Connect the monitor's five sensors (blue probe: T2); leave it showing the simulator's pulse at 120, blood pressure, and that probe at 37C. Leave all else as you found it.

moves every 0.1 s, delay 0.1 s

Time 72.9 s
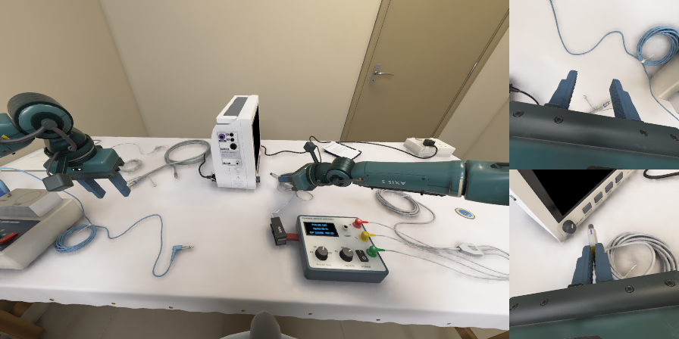C535 R525593373441554560571500570006e605537289 L411576330497598519401500488049e371542262

hold
hold
hold
hold
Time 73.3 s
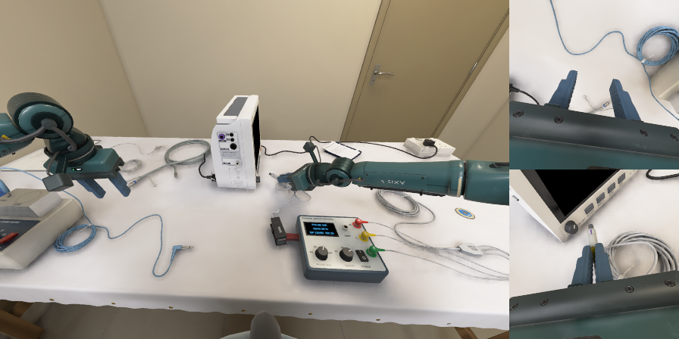C535 R524593373441554560571500570006e605538289 L411576330498598519401500488049e371542262

hold
R512496505500502500500
R525493509500505500500
R536491512500507500500
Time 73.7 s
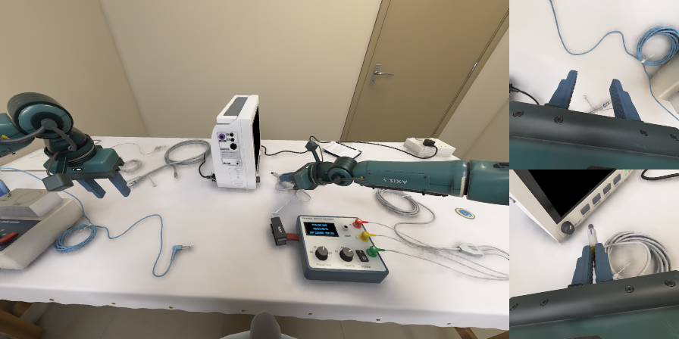C535 R530592375443554562573500568006e607537288 L411576330498598519401500488049e371542262

R543493512500508499500
R547497511500508499500
R548502509500507500500
R547506507500506500500
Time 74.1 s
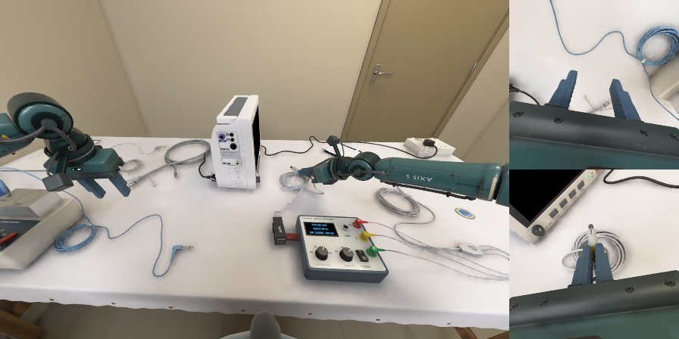C535 R549590379450554568581500559006e614539281 L411576330498598519401500488049e371542262

R546509505500506500500
R539515504500505500500
R531521505500504500500
R521523505
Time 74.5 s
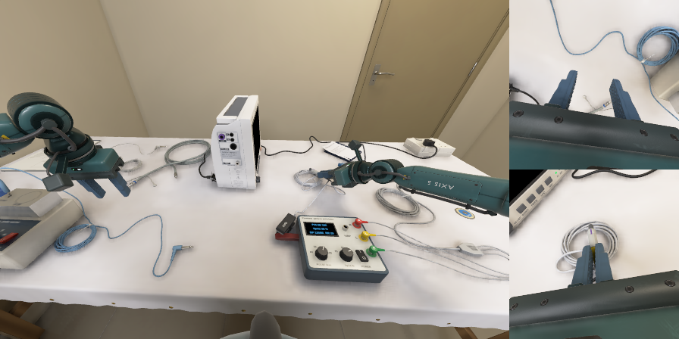C535 R566597381455554571585500553006e619546276 L411576330498598519401500488049e371542262

R512520503
R505513501
R503512500
hold
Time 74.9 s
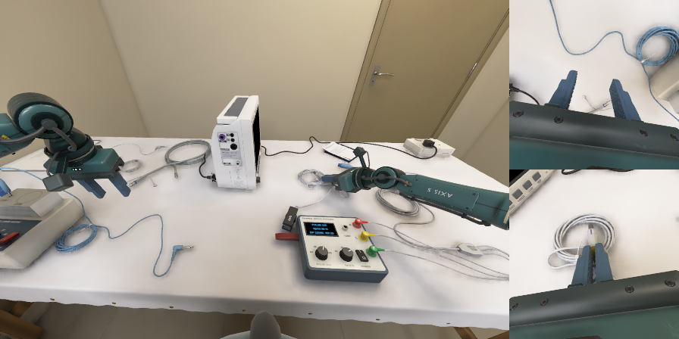C535 R568599383454552572585500553006e619551276 L411576331498598519401500488049e371542262

hold
hold
R503512499497501498500
hold
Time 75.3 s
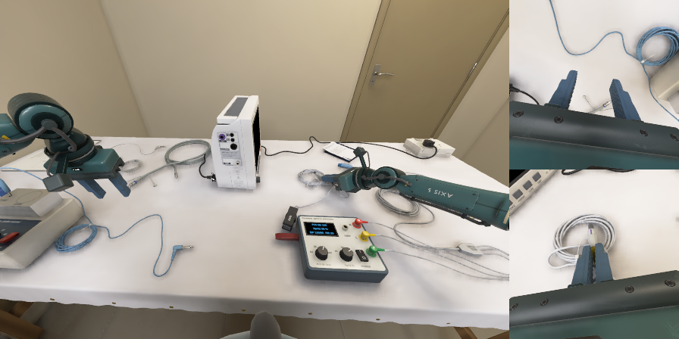C535 R568599383455552572585500553006e619550276 L411576331498598519401500488049e371542262

hold
R498506501
R492498504
R480493507
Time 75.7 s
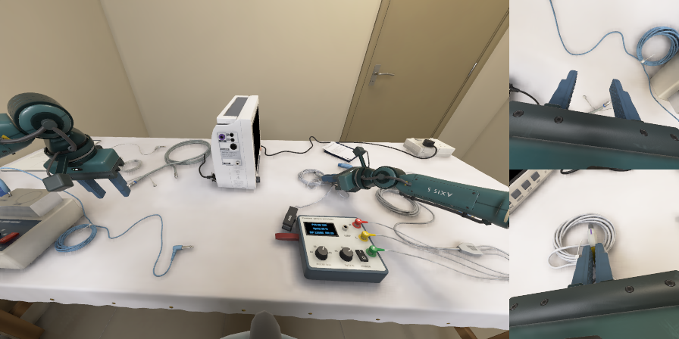C535 R566599383456554571585500553006e618548276 L411576330497598519401500488049e371542262

R467490508
R460493506
R458497504
R457500504e477491521
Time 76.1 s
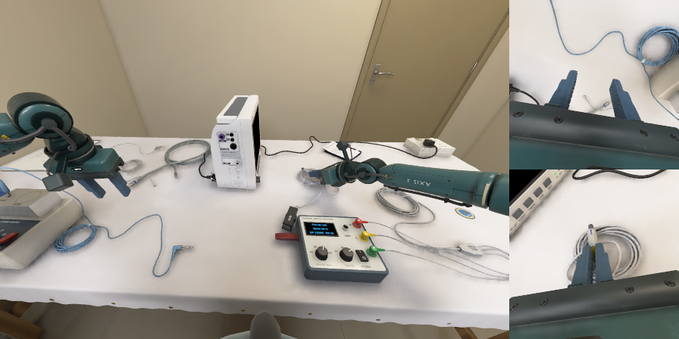C535 R549596386456555571585500553006e610540285 L411576330497598519401500488049e371542262

R457500504e480505517
R459503504500500501500e482513515
R464506504e482516513 Le499502501
R472510503e484516511
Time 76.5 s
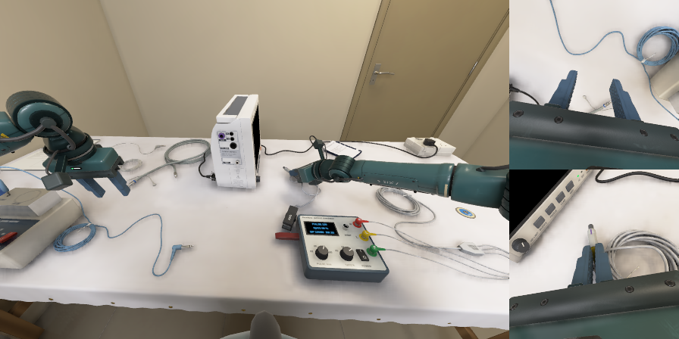C535 R534597388456555571585500553006e602543292 L411575330498598519401500488049e371542262

R482514501 Le500499500
R491512500
R497505500
hold
